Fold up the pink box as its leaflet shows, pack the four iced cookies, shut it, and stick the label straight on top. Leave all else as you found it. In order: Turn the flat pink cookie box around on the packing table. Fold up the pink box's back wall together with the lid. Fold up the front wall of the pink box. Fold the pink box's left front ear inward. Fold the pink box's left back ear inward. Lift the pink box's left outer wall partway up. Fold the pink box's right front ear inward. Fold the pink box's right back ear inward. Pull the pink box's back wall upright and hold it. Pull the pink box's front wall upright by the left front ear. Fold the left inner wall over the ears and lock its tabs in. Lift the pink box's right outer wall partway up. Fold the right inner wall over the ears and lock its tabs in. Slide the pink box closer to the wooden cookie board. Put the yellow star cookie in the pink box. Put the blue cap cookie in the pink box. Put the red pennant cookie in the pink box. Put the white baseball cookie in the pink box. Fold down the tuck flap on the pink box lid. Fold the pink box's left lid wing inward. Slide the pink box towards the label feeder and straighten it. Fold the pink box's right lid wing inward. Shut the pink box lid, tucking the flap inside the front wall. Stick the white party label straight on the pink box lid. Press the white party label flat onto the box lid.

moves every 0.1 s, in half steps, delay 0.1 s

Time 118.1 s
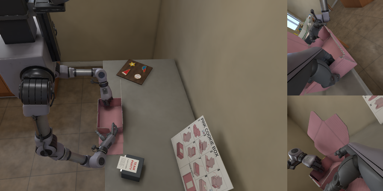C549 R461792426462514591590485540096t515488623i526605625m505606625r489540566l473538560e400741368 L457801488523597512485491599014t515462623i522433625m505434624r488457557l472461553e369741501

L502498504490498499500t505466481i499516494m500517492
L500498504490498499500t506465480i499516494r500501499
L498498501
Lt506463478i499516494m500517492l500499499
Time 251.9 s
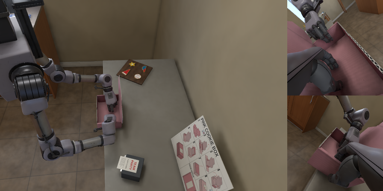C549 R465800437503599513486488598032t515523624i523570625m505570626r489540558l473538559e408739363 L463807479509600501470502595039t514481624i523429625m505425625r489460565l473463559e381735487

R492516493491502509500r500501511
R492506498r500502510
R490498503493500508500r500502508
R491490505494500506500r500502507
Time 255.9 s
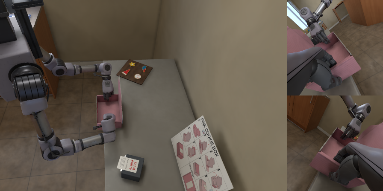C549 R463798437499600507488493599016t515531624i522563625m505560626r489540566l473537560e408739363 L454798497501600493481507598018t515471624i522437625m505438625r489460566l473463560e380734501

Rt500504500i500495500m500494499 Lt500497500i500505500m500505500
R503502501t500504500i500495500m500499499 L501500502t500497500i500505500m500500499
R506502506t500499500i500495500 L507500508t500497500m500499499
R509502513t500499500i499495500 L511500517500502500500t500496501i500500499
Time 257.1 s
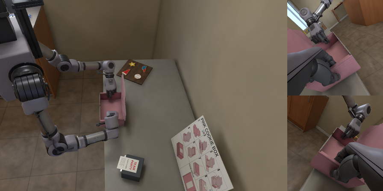C549 R467798443499600507489493599005t515536624i521555625m505556626r489540561l473537555e411740369 L458798503501600493482507598006t515462624i521442625m505441625r489460564l473462558e386729506

Lr500500497l500500498
R500500500r500501497l500501498 Lr500500497l500500498
Lr500500497l500500498
hold
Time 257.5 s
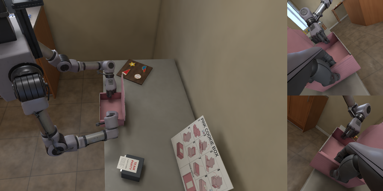C549 R467798443500600507489493599005t515536624i521555625m505556626r488541557l473538553e411740369 L458798503501600493482507598005t515461624i521442625m505441625r489460560l473462555e386729506

R501500502r500501499l500501499 Lr500499497l500499498
R503498501
hold
Lr500499499l500499498
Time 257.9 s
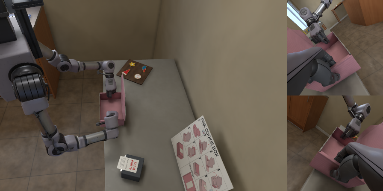C549 R467798443499600507489493599005t515536624i521555625m505556626r488542556l472539552e411740369 L458798503501600493482507598005t515461624i521442625m505441625r488459557l473462553e386729506

Rt503517494r500501500l500501499
hold
B504499500
B514495500
B528490499
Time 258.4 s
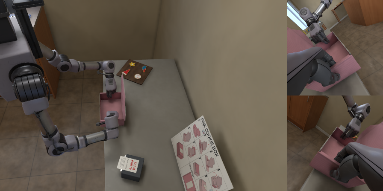C549 R468798443499600507489493599005t515536624i521555625m505556626r488543556l472540551e412740369 L459798503501600493482507598005t515461624i521442625m505441625r488458556l472461551e387729506

R508498502 B541485499
B550482499
B553481499
B552481499
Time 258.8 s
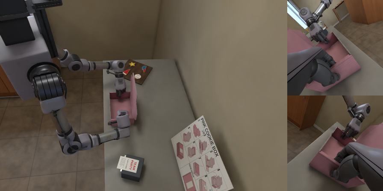C549 R487798446500600507490493599005t515536624i521555625m505556626r488543556l472540551e428740372 L478798506501600493483507598005t515461624i521442625m505441625r488458556l472461551e403729509

B546483499
L499500498 B535487499
B520493500
hold
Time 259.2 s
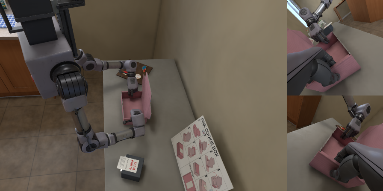C549 R507798449500600507490493599005t515536624i521555625m505556626r488543556l472540551e449740375 L499798508501600493483507598005t515462624i521442625m505441625r488458556l472461551e425729512

hold
hold
hold
hold
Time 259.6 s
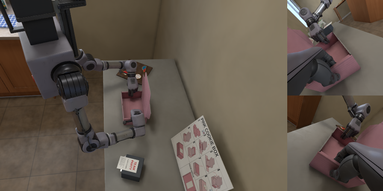C549 R506798449499600507490493599005t515536624i521555625m505556626r488543556l472540551e450740376 L498798508501600493483507598005t515462624i521442625m505442625r488458556l472461551e426729513

hold
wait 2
Rt503515495i500494498m500492496 Lt503486496i499507498m500505498r500499500l500499500
R500500500t501506498i500498499m500497498 L500500500t501494498i500503499m500502499
Rt500499500i500501500m500501500 Lt500500499i500499500m500499500r500501500l500501500
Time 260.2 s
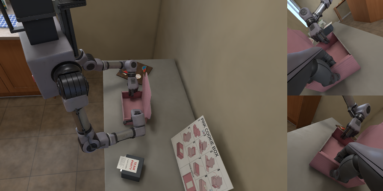C549 R507798449500600507490493599005t515536624i521555625m505556626r488543556l472540551e450740376 L498798509501600493483507598005t515462624i521442625m505441625r488458556l472461551e426729513

Lt500500499r500501500l500501500
Ri500501500 Lt500501500i500499500m500499500
Rt500499500i500501500m500501500 Li500499500m500499500
Rt500498500i500502500m500502500 Lt500502500i500498500m500498500
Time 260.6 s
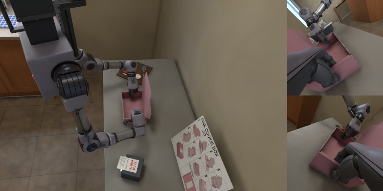C549 R507798449499600507490493599009t515534624i521557625m505557626r488543556l472540551e450740376 L498798509501600493483507598009t515464624i522441625m505440625r488458556l473461551e426729513

Rt500494500i501506500m500507500r500499502l500499502 Lt500507500i501494500m500494500r500500502l500500502
Rt500492500i501509501m500510500r500498506l500499504 Lt500510500i501491500m500491500r500501505l500501505
Rt500490500i501512501m500512500r500497507l500499504 Lt500512500i501489500m500489500r500502506
Rt500492500i501510500m500509499r500498506l500499505 Lt500512500i501489500m500488500r500502506l500501505
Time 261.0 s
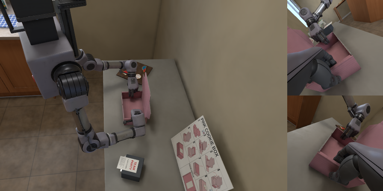C549 R507798449499600507490493599023t515527624i522565625m505566626r488541560l473539553e450740376 L498798509501600493483507598024t515472624i522433625m505432625r488459560l473462555e426729513

Rt500496500r500499504l500499504 Lt500512500i501489500m500488500r500501505
Rr500500503l500499504 Lt500512500i501489500m500489500l500500503
Lt500512500i501489500m500489500
Lt500511500i501489500m500489500l500500501
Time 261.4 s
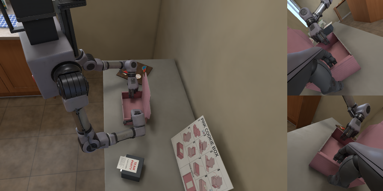C549 R507798449499600507490493599036t515521624i523572625m505573625r489540565l473538558e450740376 L498798509501600493483507598050t515485624i523421625m505419625r489460565l473462558e426729513

Lt500509500
Lt500505500m500497500
hold
hold
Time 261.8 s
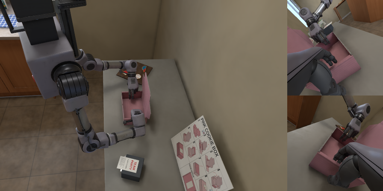C549 R507798449499600507490493599037t515521624i523573625m505573625r489540566l473538559e450740376 L498798509501600493483507598073t515497624i524410625m505409625r489460566l473462559e426729513

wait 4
R500502500 L500502500
hold
L500498500
R500498500 L500494500
R500476500 L500468500
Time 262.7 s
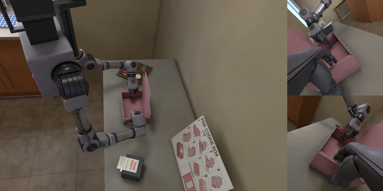C549 R507799449499600507490493599037t515521624i523573625m505573625r489540566l473538559e450740376 L498798509501600493483507598073t515497624i524410625m505409625r489460566l473462559e426729513

R500450500 L500436500
R496432497500498500500 L495424507500496500500
R491424491501496502500 L484430518501492502500
R475432479501494506500 L467446536500484504500
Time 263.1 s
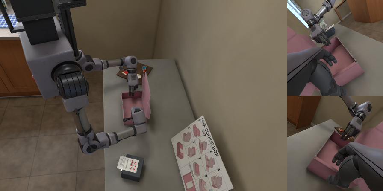C549 R506789449500600507489493599037t515521624i523573625m505573625r489540566l473538559e451740373 L498787509502600493482507598073t515497624i524410625m505409625r489460566l473462559e423731511

R461446466502490508500 L452466551501476506500
R442460452503484510500 L440482566501468506500
R429470441502480512500 L432492576503462505500
R426478435503478514500 L431498578504462507500
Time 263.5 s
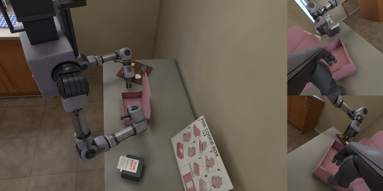C549 R498777442495599508482491598037t515521624i523573625m505573625r489540566l473538559e450737363 L489778520500600495465505594073t515497624i524410625m505409625r489460566l473462559e412734517

R423478433504476516500 L430498581504462507500
R423478433504476516500 L432496580504462507500
R423478433503478514500 L429496579504462507500
R423480433503478514500 L429496579503462505500
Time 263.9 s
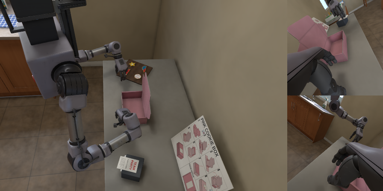C549 R481771428483598509467485593037t515521624i523573625m505573625r489540566l473538559e445729347 L474777537496600497440500580073t515497624i524410625m505409625r489460566l473462559e393733528

R424480435503478514500 L431496578503460505500
R449486457503486510500 L432496580504462507500
R482494483 L434496579506462506500
R500500500499498503500 L434496579506462506500
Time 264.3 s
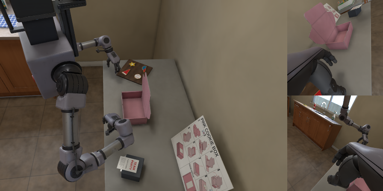C549 R466767415473596509456480588037t515521624i523573625m505573625r489540566l473538559e442718332 L459776554492600497420495559073t515497624i524410625m505409625r489460566l473462559e375726539

L430496581504462507500
L430496581504462507500
L433496577506462506500
L429496579506462506500
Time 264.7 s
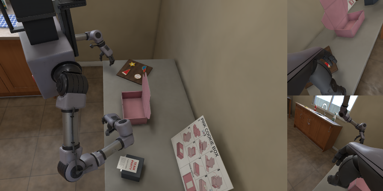C549 R466767415472596509456479587037t515521624i523573625m505573625r489540566l473538559e442718333 L444775571488599497407490534073t515497624i524410625m505409625r489460566l473462559e360715547

R498500501 L431496578503464505500
L432496580503462505500
L432496580506462506500
L429496579506462506500
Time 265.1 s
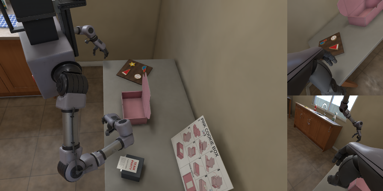C549 R466767415472596508456479587037t515521624i523573625m505573625r489540566l473538559e442718333 L429774589485599496401485506073t515497624i524410625m505409625r489460566l473462559e350701553

L429496579504462507500
L432496580504462507500
L436496576504464507500
L457498551503476505500
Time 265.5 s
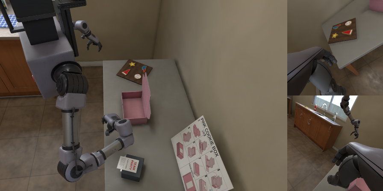C549 R466767415472596508456479587037t515521624i523573625m505573625r489540566l473538559e442719333 L414773606482598493405481477073t515497624i524410625m505409625r489460566l473462559e345691557

L482500521
hold
L501500497502500499500
hold
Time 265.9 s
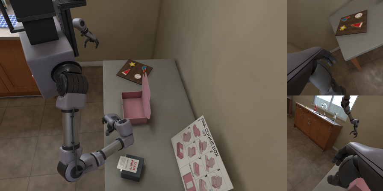C549 R466767415472596508456479587037t515521624i523573625m505573625r489540566l473538559e442719333 L408773613480598492408479467073t515497624i524410625m505409625r489460566l473462559e345689558

hold
hold
B505498497
B515493491
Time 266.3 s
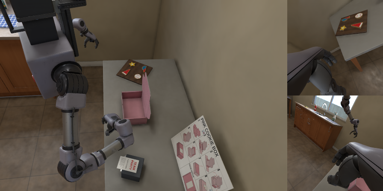C549 R466767415472596508456479587037t515521624i523573625m505573625r489540566l473538559e442719333 L408773613481598493408480466073t515497624i524410625m505409625r489460566l473462559e345688558

B528487484
B539481478
B549477473
B554474469
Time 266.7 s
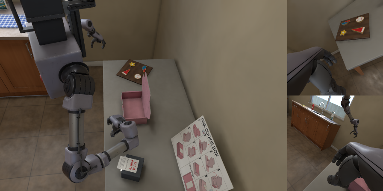C549 R478767413473596510460479589037t515521624i523573625m505573625r489540566l473538559e453718332 L432773613480598494406480471073t515497624i524410625m505409625r489460566l473462559e370688563

B556473468
B553474470
B549476472
B542480476
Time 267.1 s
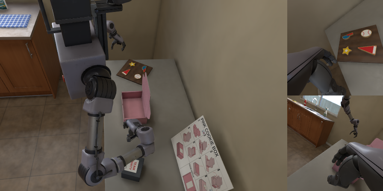C549 R500767408474596512468479592037t515521624i523573625m505573625r489540566l473538559e466718329 L470773611480598496404480479073t515497624i524410625m505409625r489460566l473462559e399688566

B531486482
B519492489
hold
hold
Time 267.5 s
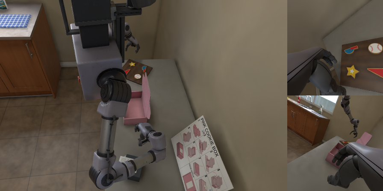C549 R515767404474596514473479594037t515521624i523573625m505573625r489540566l473538559e475719327 L496773608480598497403480485073t515497624i524410625m505409625r489460566l473462559e423688567

L498512492503488494500 B500500500
L505524484506478485500i500499500
L508530477506474481500
L505532479506472481500
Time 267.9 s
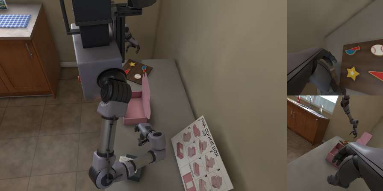C549 R514767404474596514473480594037t515521624i523573625m505573625r489540566l473538559e475719327 L497776606487599498404486474073t515497624i524409625m505409625r489460566l473462559e419688565

L504532482505474484500
L505534484505478484500
L503544489503486489500
L499550494
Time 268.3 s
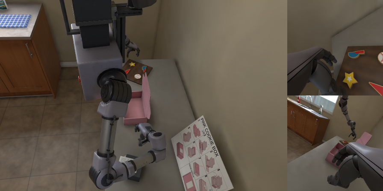C549 R514767404474596514473479594037t515521624i523573625m505573625r489540566l473538559e475719327 L498782603498600500409498458073t515497624i525409625m505409625r489460566l473462559e417692562

L503534496
hold
hold
hold
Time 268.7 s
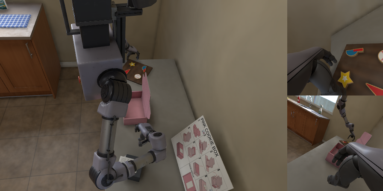C549 R514767403474596513473480594037t515521624i523573625m505573625r489540566l473538559e475719327 L498790602500600500410500456073t515497624i525409625m505409625r489460566l473462559e417700558

hold
L500500500500498500500
L498516501
L498544501
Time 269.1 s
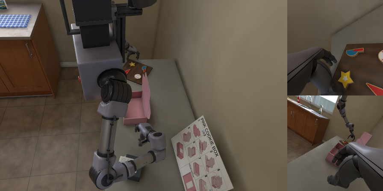C549 R514767404474596514473479594037t515521624i523573625m505573625r489540566l473538559e475719327 L498789602500600500410500456073t515497624i525409625m505409625r489460566l473462559e417700558

L501560497
L503556496
L501544502
L501534502
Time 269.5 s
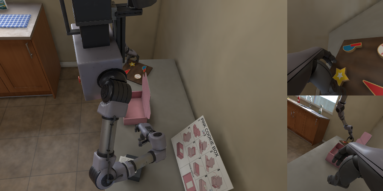C549 R514767403474596513473480594037t515521624i523573625m505573625r489540566l473538559e475719327 L498800602500600500410500455073t515497624i525409625m505409625r489460566l473462559e422711552

L500522500
L500510500
Lm500499501
hold
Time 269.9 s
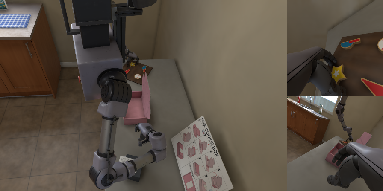C549 R514767404474596514473479594037t515521624i523573625m505573625r489540566l473538559e475718327 L498805602500600500410500455073t515497624i525409625m505410624r489460566l473462559e425715549

L497504499
L497502499t500496500i500504500m500503501
L497500499t500495500i499505500m500505500
Lt500495500i499505500m500505500
Lt500495500i499505500m500505500
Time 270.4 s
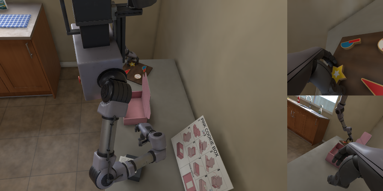C549 R514767404474596514473479594037t515521624i523573625m505573625r489540566l473538559e475719327 L498805602500600500410500455066t515494624i524413625m505413625r489460566l473462559e424715549

Lt500495500i500505500m500505500
Lt500495500i500505500m500505500
Lt500496500i500505500m500505500
Lt500496500i500505500m500505500
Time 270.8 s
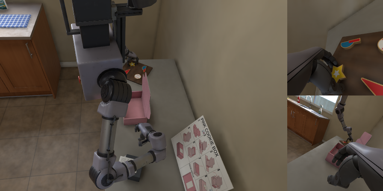C549 R514767404474596514473479594037t515521624i523573625m505573625r489540566l473538559e475719327 L498804602500600500411500455054t515488624i524419625m505419625r489460566l473462559e424715549

Lt500496500i500505500m500505500
Lt500496500i500505500m500505500
Lt500496500i500505500m500504500
Lt500496500i500505500m500504500
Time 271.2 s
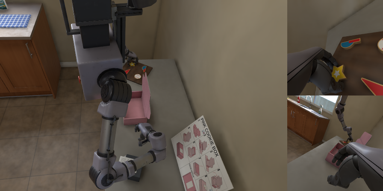C549 R514767404474596514473479594037t515521624i523573625m505573625r489540566l473538559e475719327 L498804602500600500411500455046t515484624i523423625m505424625r489460566l473462559e424715549

Lt500496500i500505500m500504500
Lt500496500i500505500m500504500
Lt500501500i500502500m500505500
Lt500501500i500500499m500505500
